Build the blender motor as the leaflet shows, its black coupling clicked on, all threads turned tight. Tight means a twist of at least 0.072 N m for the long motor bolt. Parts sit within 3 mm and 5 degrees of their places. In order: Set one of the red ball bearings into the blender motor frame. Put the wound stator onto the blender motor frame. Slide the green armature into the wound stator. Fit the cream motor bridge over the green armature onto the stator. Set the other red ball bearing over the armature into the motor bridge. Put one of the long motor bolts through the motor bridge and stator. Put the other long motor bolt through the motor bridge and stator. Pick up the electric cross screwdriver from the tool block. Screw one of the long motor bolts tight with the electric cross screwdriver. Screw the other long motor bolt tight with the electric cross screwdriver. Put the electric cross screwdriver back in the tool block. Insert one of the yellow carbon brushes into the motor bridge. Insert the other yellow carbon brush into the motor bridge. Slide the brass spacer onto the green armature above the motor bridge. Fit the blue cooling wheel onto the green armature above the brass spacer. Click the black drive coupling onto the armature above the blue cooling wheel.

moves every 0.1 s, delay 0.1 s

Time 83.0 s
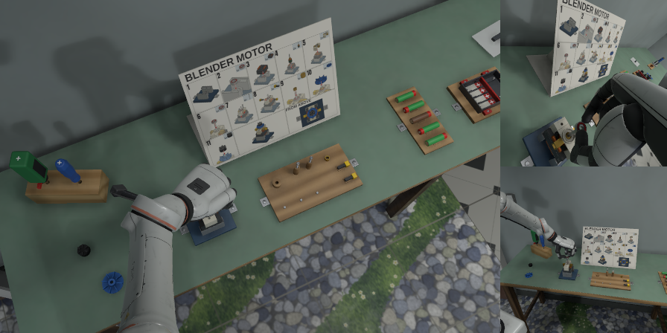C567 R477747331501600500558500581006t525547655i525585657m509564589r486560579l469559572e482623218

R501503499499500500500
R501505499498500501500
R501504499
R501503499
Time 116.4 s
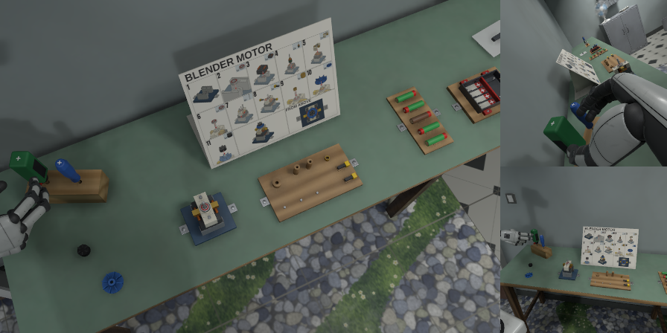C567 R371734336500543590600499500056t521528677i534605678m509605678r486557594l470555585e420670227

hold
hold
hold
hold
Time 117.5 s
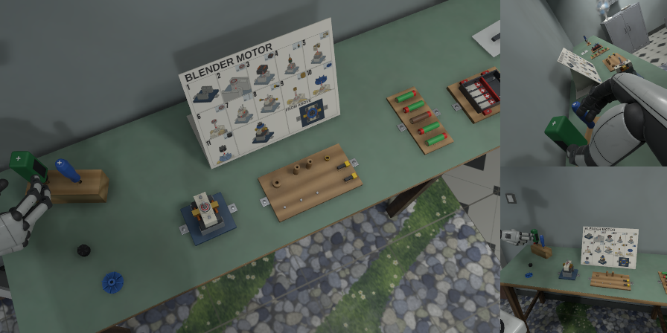C567 R372734337499543590600500501056t521528677i534605678m509605678r486557594l470555585e420669227

R502510522
R501509521
R501507517
R501505512
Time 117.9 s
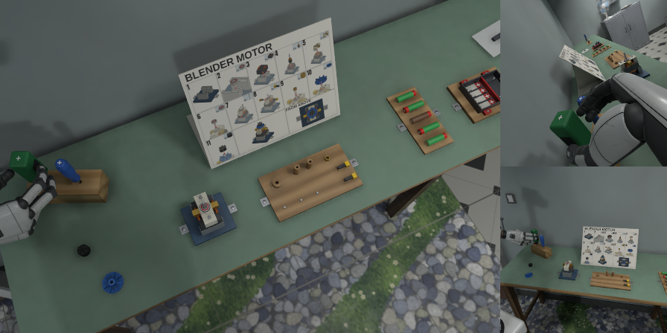C567 R372738346500543590600500501056t521528677i534605678m509605678r486557594l470555585e419677232

R501501506
hold
hold
R501499499
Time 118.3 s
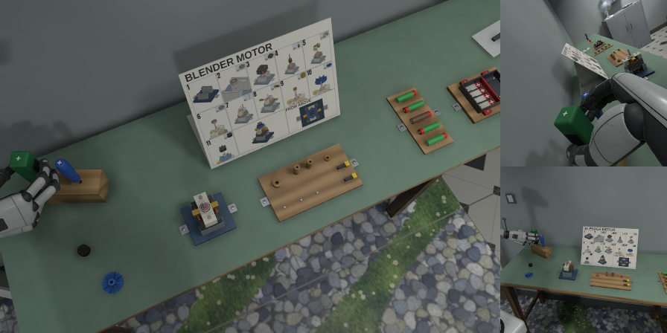C567 R372740349499543590600500501056t521528677i534605678m509605678r486557594l470555585e419681234

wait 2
Rt500505500i500495500m500496500
hold
Rt500505500i500495500m500496500
Rt500504500i500495500m500496500
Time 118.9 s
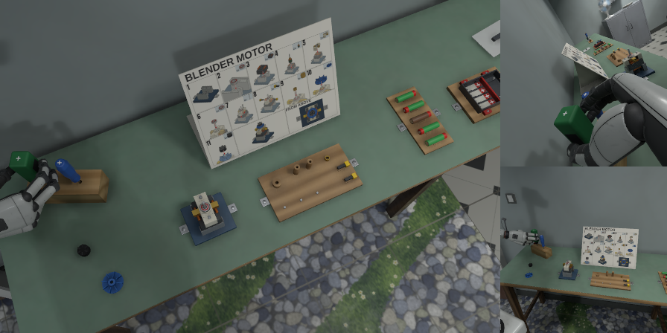C567 R372740349499543590600500501049t521531677i534601678m509602678r486557594l470555585e419681234

Rt500504500i500495500m500496500
Rt500504500i500495500m500496500
Rt500504500i500495500m500496500
Rt500499500i500499500m500496500
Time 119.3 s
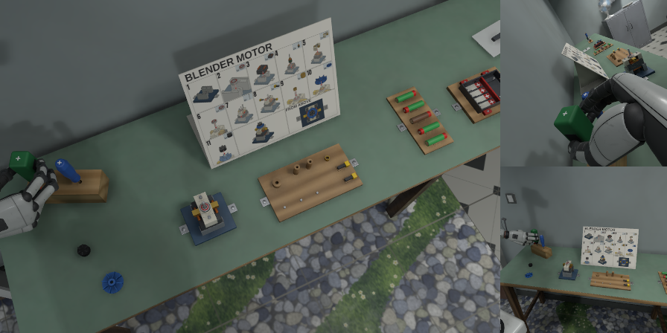C567 R372740349499543590600500501041t522535677i534596678m509598678r486557594l470555585e419681234

Rm500496501
Rt500509498i499495499m500498499r500500499l501500499
Rt502527493i498487496m500491496r500501496l501501497
Rt504542487i497479494m499484493r500500496l501501496
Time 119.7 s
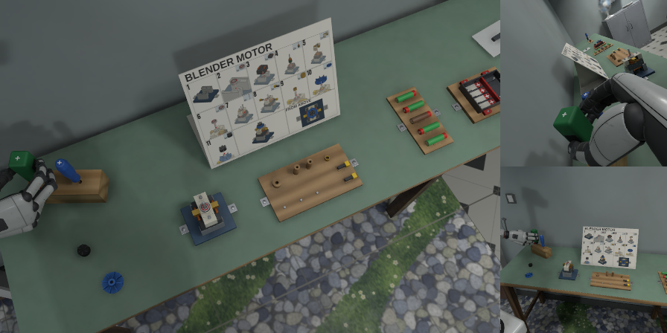C567 R372740349499543590600500501038t521535677i534594678m509595678r486557594l470555584e419681234

Rt505545484i497477493m499481492r500500496l501501496
Rm499480492r500500496l501501496
Ri497476492r500500496
Rr500501496l500501497
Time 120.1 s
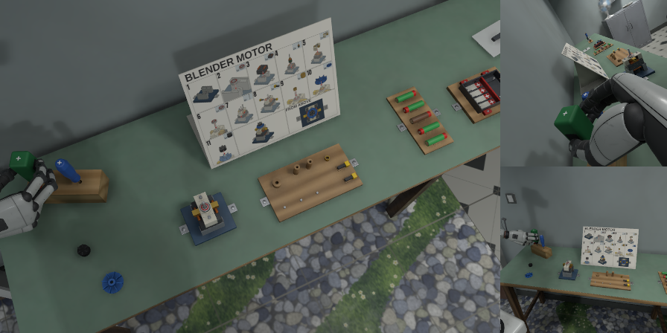C567 R372740349499543590600500501035t521538676i533594678m509595677r486557588l470557579e419681234

Rr500501496l500501497
R501493499
R501483499r500501496l500501497
R501468499
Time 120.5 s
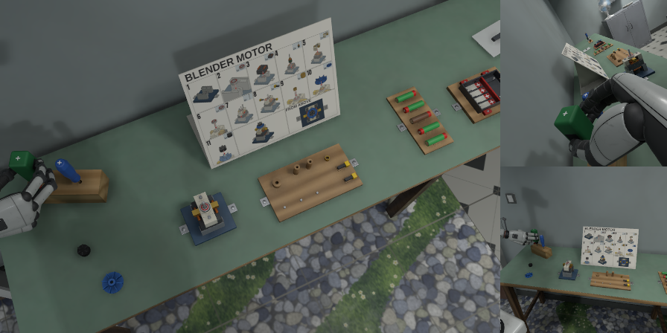C567 R372739350499543590600500501035t521538676i533594678m509595677r486558584l470558576e419681234

R502455498r499501497l500501497
R508453494499500499500
R517460486498500497500r499502498
R528469480498501497500
